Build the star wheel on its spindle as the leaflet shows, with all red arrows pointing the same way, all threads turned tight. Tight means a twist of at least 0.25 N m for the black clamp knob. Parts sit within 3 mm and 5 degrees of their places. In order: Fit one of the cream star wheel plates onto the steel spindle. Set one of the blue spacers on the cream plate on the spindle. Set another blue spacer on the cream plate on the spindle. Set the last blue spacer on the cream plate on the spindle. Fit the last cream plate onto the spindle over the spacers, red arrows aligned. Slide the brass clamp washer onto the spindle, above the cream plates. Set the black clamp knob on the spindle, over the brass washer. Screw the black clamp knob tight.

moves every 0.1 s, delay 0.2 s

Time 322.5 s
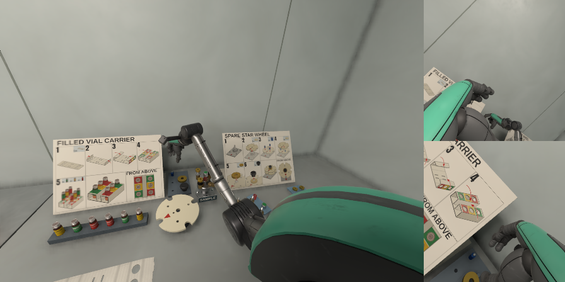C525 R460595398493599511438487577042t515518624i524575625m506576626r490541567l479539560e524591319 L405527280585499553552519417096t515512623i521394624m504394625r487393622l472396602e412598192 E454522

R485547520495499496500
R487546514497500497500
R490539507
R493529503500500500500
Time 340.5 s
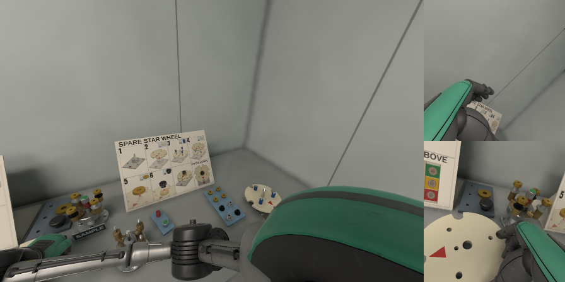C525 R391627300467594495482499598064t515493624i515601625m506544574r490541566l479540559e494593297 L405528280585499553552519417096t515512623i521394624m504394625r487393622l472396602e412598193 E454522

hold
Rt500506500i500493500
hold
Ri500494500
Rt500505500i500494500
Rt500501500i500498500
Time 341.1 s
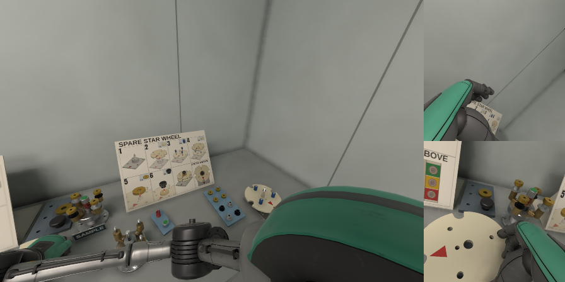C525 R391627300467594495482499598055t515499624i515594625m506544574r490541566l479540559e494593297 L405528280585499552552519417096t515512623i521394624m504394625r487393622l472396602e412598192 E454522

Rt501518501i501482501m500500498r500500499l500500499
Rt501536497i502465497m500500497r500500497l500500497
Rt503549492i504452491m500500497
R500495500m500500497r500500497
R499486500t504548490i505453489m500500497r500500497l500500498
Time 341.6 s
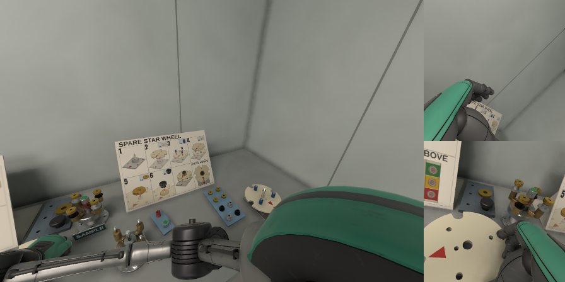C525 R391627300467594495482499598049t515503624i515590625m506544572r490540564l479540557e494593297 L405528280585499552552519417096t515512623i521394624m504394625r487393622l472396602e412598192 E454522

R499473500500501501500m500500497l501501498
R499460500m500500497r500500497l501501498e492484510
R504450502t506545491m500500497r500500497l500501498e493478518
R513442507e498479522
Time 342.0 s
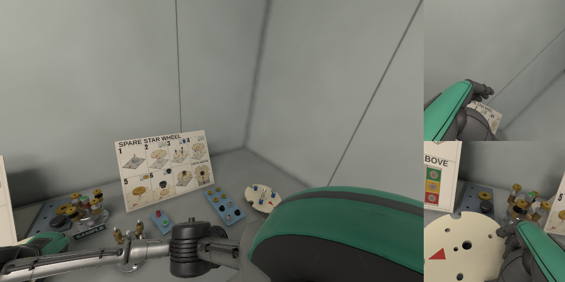C525 R391620300467594495483499599046t513506624i519590625m506544569r491540561l479540555e492590298 L405528280585499552552519416096t515512623i521394624m504394625r487393622l472396602e412598192 E454522

R526445513500499500500t508544491m500500497r499501497l500500498e509487524
R539452519499498500500e521498525
R549462525499496500500t508545491m500500497l500501498e533505526
R556471529500494500500e542508528
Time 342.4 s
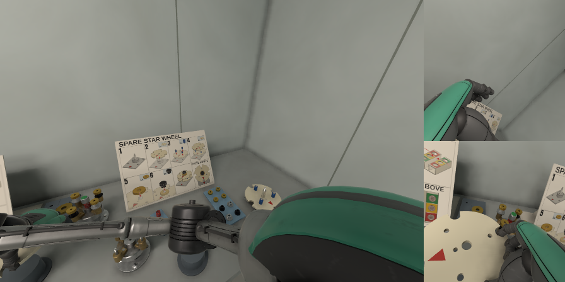C525 R398599303467594496483498598046t514506624i520590624m506544565r490541558l479541553e495584308 L405528280585499552552519417096t515512623i521394624m504394625r487393622l472396602e412598193 E454522

R558478530500492500500m500501498r500501499e550506529
R560485531500490499500e556506528
R560488531500489499500e562504524
R561491531500489500500t507545490i500452490r500501499e568502519
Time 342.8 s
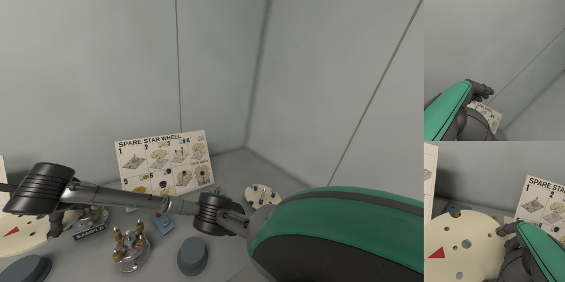C525 R419588314467594492474499597047t516506625i520590624m506545563r490542556l478542551e514587319 L405528280585499552552519416096t515512623i521394624m504394625r487393622l472396602e412598192 E454522

R562492531500489500500
R562495531500488500500
R562497531500487500500
R562499531499487500500
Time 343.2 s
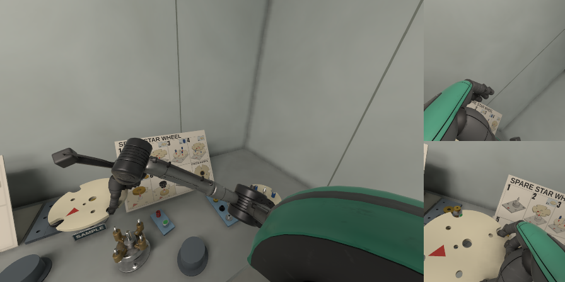C525 R443584326469594487459499591047t518506624i516590624m506545562r490542556l478542551e542586325 L405528280585499552552519417096t515512623i521394624m504394625r487393622l472396602e412598192 E454522

R560499530500488499500
R557499529500489500500t502544491e567482478
R556500527500488500500e550499470
R558502528500488500500e533517464
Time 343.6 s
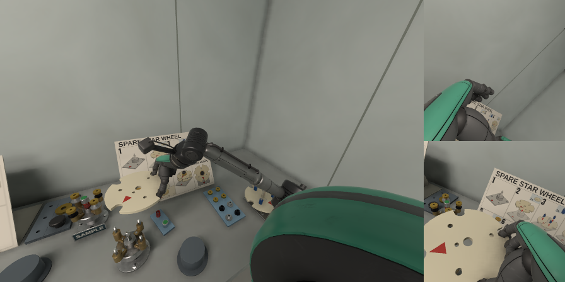C525 R467584337472594482444499583047t519506624i516591624m506545562r490543556l478542551e573579320 L405528280585499552552519416096t515512623i521394624m504394625r487393622l472396602e412598192 E454522

R561504530500488500500
R562505531500488500500
R563507530500487499500
R562508528499487499500
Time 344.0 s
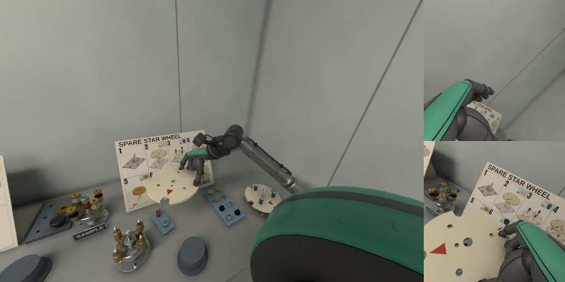C525 R491585349475594478430498572047t518506624i516591624m506545562r490543556l478542551e584586306 L405528280585499552552519417096t515512623i521394624m504394625r487393622l472396602e412598192 E454522

R562509528499487499500e508500491
R562510527499487500500e508495496
R562512527499487499500
R561514527499487499500t502544491
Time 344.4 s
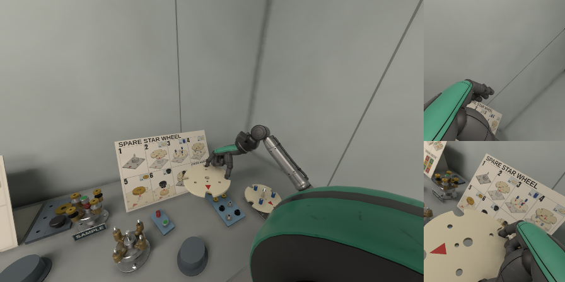C525 R515588360480594474418498558046t518506624i516591624m506545562r490543556l478542551e587587302 L405528280585499552552519416096t515512623i521394624m504394625r487393622l472396602e412598192 E454522

R560515527500487499500
R560516526500487500500
R559518525499488500500
R556521523499488499500e504473517
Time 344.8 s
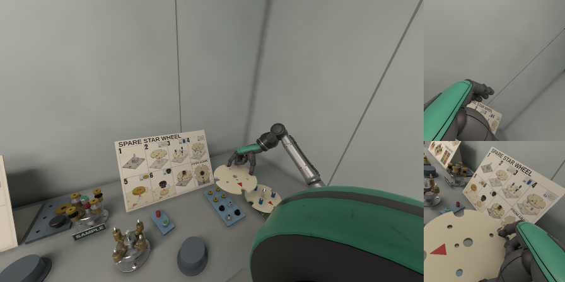C525 R539593371485594471409498542046t517506624i516591624m506545562r490543556l478542551e588583305 L405528280585499553552519417096t515512623i521394624m504394625r487393622l472396602e412598192 E454522

R551523521499490499500e505467517
R543524517499492499500e502469517
R532523513500495499500
R520523507
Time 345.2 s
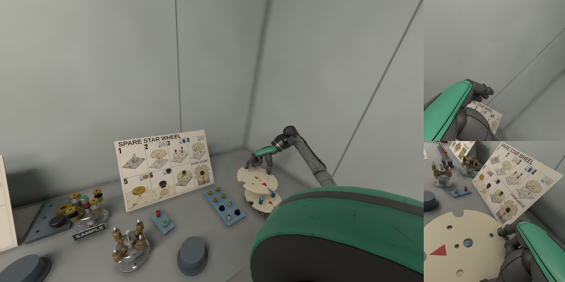C525 R561601380489594468404498528046t517506624i516591624m506545562r490543556l478542551e589571311 L405527280585499553552519417096t515512623i521394624m504394625r487393622l472396602e412598192 E454522

R510519503
R504511501
hold
hold
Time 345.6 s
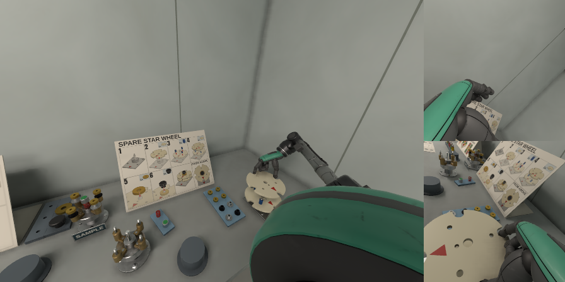C525 R569610383490594468403498525046t516506624i516591624m506545562r490543556l478542551e588569314 L405528280585499553552519417096t515512623i521394624m504394625r487393622l472396602e412598192 E454522

hold
hold
R500499499499500500500
hold
R499499499
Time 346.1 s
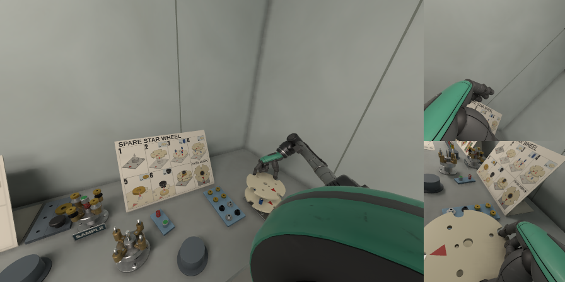C525 R569610383491594468403499525046t516506624i516591624m506545562r490543556l478542551e588569314 L405528280585499552552519416096t515512623i521394624m504394625r487393622l472396602e412598192 E454522

hold
Rt502543491
hold
hold
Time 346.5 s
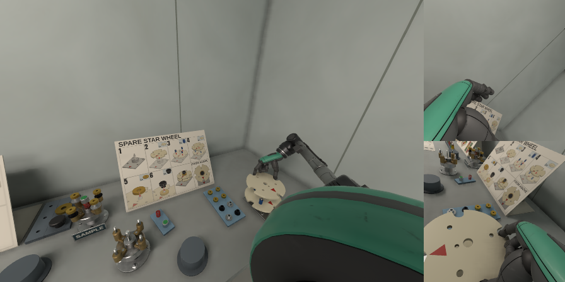C525 R568610383491594468403499525046t516506624i516591624m506545562r490543556l478542551e588569314 L405528280585499552552519416096t515512623i521394624m504394625r487393622l472396602e412598192 E454522

R502502500499499499500
R503505501499499497500
R503508501
R502511500
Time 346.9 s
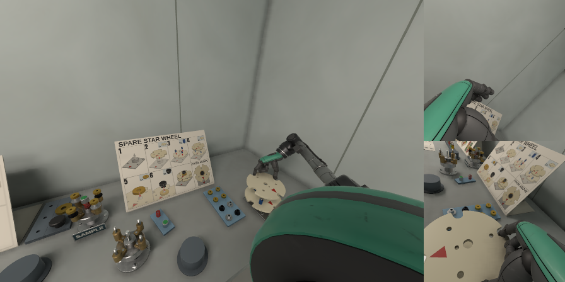C525 R569611383492594467403500524046t514506624i516591624m506545562r490543556l478542551e587568315 L405527280585499552552519416096t515512623i521394624m504394625r487393622l472396602e412598192 E454522

R501513500t505543491
R500513500
R499509500
R500506499
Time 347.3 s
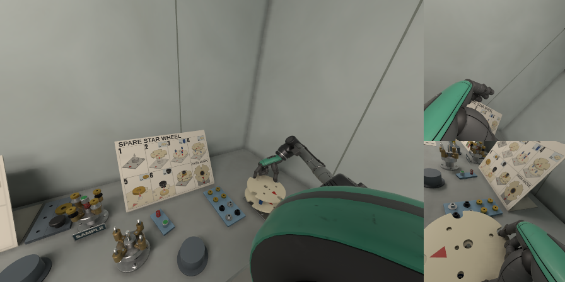C525 R570615383493594467403502524046t514506624i516591624m506545562r490543556l478542551e586569315 L405528280585499552552519416096t515512623i521394624m504394625r487393622l472396602e412598192 E454522

R500503499
R500502498
Rt506543491
R501500500
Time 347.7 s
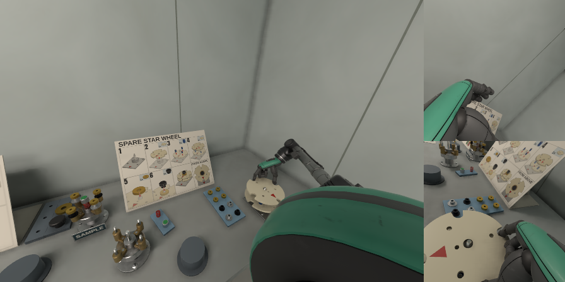C525 R570618383493594467403501524046t515506624i516591624m506545562r490543556l478542551e586570315 L405528280585499552552519416096t515512623i521394624m504394625r487393622l472396602e412598192 E454522

R501500501
R501500501
R499501501
hold
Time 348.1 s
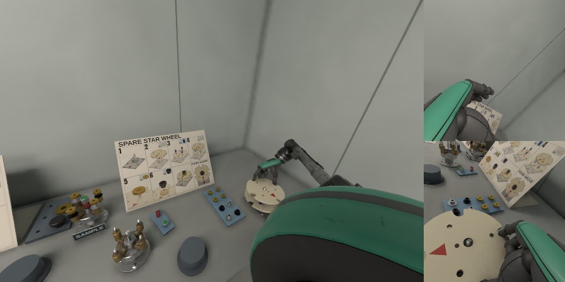C525 R570618383493594467403502524046t517506624i516591624m506545562r490543556l478542551e586570315 L405528280585499552552519416096t515512623i521394624m504394625r487393622l472396602e412598192 E454522

R498500500
R499500498
hold
R500500498
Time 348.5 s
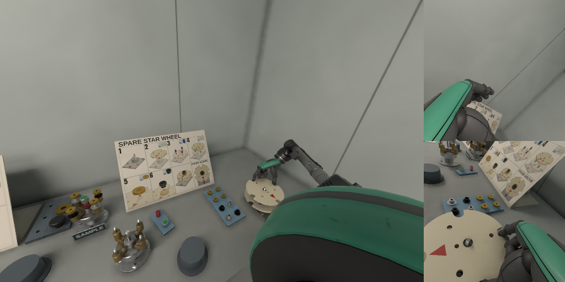C525 R569619384493594467403502524047t516506624i516590624m506545562r490543556l478542551e586570315 L405527280585499552552519416096t515512623i521394624m504394625r487393622l472396602e412598192 E454522

R500500499
R500501499
hold
R500500500
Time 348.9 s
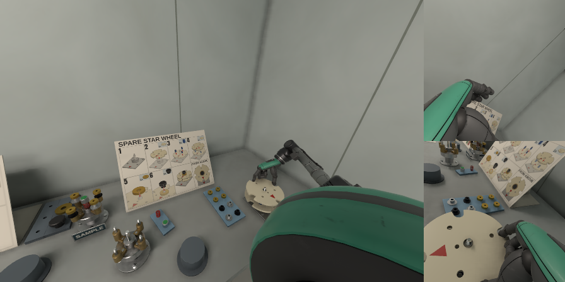C525 R570619383493594467403502524046t516506624i516590624m506545562r490543556l478542551e586571315 L405528280585499552552519416096t515512623i521394624m504394625r487393622l472396602e412598192 E454522

hold
hold
hold
R500499499
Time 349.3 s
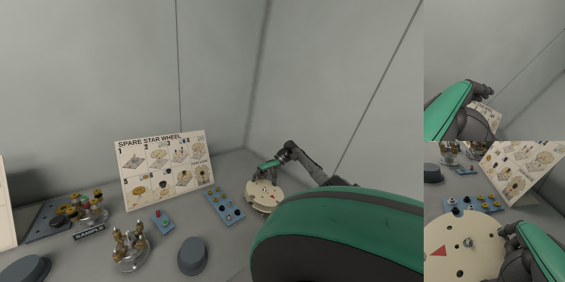C525 R570620383493594467403502524046t516506624i516590624m506545562r490543556l478542551e585570315 L405528280585499552552519416096t515512623i521394624m504394625r487393622l472396602e412598192 E454522

R500500499
R500501499499499500500
hold
R500501499500501500500
R501501499500503500500
R501501499500502500500
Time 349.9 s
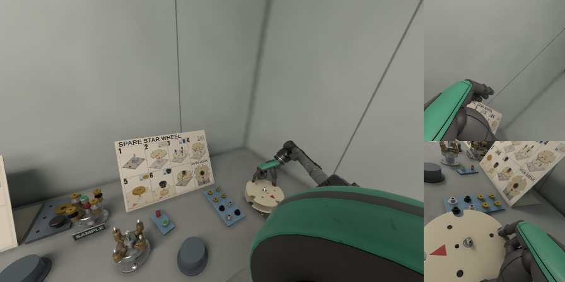C525 R570620383494594466403502523046t516506624i516590624m506545562r490543556l478542551e585571315 L405528280585499552552519416096t515512623i521394624m504394625r487393622l472396602e412598192 E454522

R500501499500500500500
R499501500
R499502500500499500500
hold
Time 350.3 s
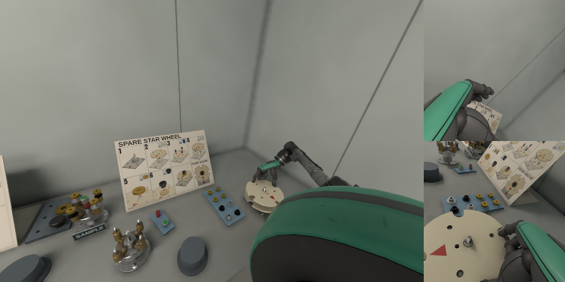C525 R570621383493594467403502525046t516506624i516590624m506545562r490543556l478542551e585571315 L405527280585499552552519416096t515512623i521394624m504394625r487393622l472396602e412598192 E454522

hold
hold
R500499499t502523498i501474499 L496504482496496501500
Rt499500500i500500501 L492509464491491503500
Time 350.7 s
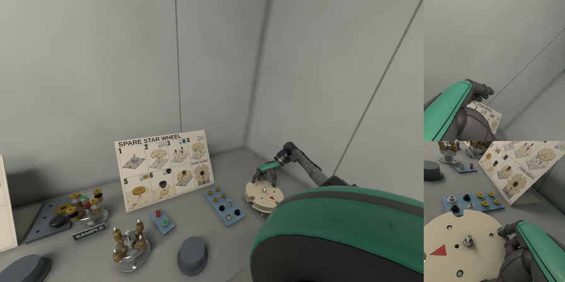C525 R570622383493594467403502525046t516506624i516590624m506545562r490543556l478542551e585571315 L405528280585499552552519416096t515512623i521394624m504394625r487393622l472396602e412598192 E454522

R499498499t499500500i500501500 L488513446486487504500
R499498500t500500501i500502500 L488514439484486504500
R499496502t501500500i500501500 L487515436483485505500
R500493504t501499500i500501500 L487516436483485505500
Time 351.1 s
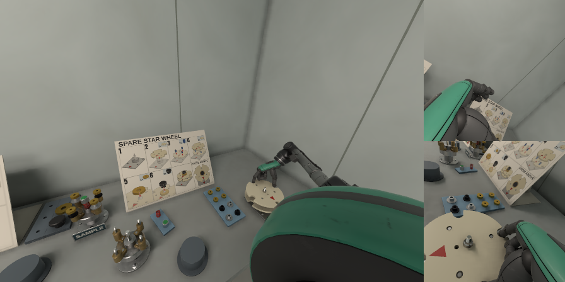C525 R570622383493594467403502525051t515503624i516593624m506545562r490543556l478542551e585571316 L401532266577509563562510422096t515512623i521394624m504394625r487393622l472396602e413598174 E454522

R501490506t501494500i500505501m500499504r500500503l500499503 L487516436483485505500e514497462
R501485506t500489499i500509500m500498507r500499503 L486516435483485505500e515498470
R501473503502500499500t499489499i499509499m500498508r500498507l501498506 L486516435482485505500
R500463498505501499500t499496500i499502500m500499507r500499504l500499503 L487515437483485505500
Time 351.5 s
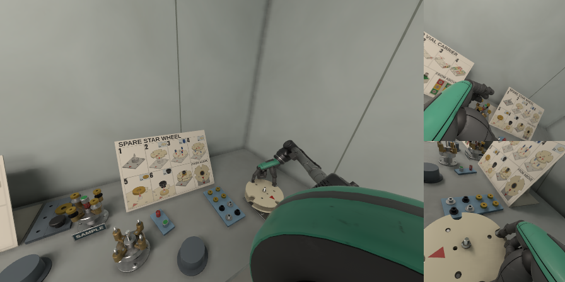C525 R570619385493594467403502525058t516498624i516598625m506544564r490542557l478541552e584569318 L395539240561530573577498437096t515512623i521394624m504394625r487393622l472396602e418597158 E454522

R499463493512502498500i499498501m500501505r500499503l500500503 L489514444485487504500
R499470489517503497500t500503501r500500502l500500502 L490512451487489504500e512494477
R500475487521504496500m500501502 L490512455487490503500e516488468
R499477484525504496500r500500502 L489513450485488504500e525483459
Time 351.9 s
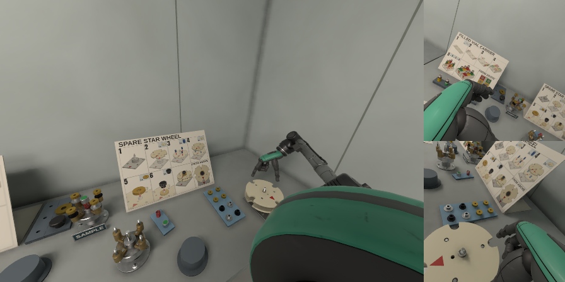C525 R569606385495597478404501526066t515492624i515602625m506543573r490541562l478540557e591572309 L390545217543549576589491455096t515512623i521394624m504394625r487393622l472396602e424596149 E454522

R499477481529505495500r500500502l500500501 L488514443484486504500e532482458
R498477476531507496500r500500502 L487515438483485505500e536482461
R497477472531509497500 L487516437483484505500e538482466
R496478466530511498500 L486517438482484505500e539482470
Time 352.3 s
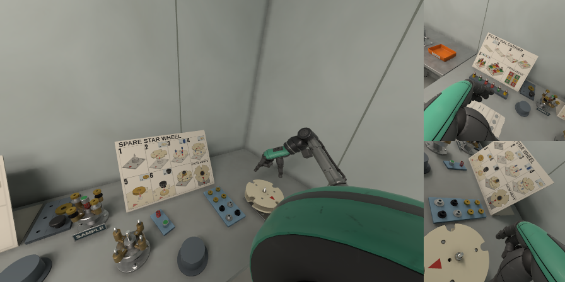C525 R569597379501599514405496532064t515493624i515601625m506544574r490541565l478540558e594587290 L385551196527566570596489473096t515512623i521394624m504394625r487393622l472396602e435589133 E454522

R495480462526513498500l501499501 L486517438482484505500e535486479
R494487461510515500500 L486517438483484505500e529493488
R494494466494514503500 L486517438483484505500
R496506477488510504500 L486518439483484504500
